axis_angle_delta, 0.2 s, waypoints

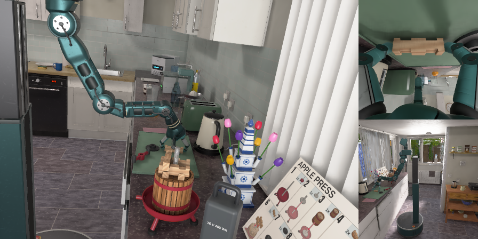R 599 30 895, 21 58 -79, -68 66 31, 111, tips 0 -63 152, 55 32 152, -55 32 152. Base. Camera 167 -1250 1452, 31 90 -30, 95 -29 12

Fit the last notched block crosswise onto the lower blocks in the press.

position: 0.0 0.0 0.0; gripper: 10.1; thumb: 0.0 0.4 0.0; index: -0.3 -0.1 0.0; middle: 0.5 -0.2 0.0
base: 0.0 0.0 0.0
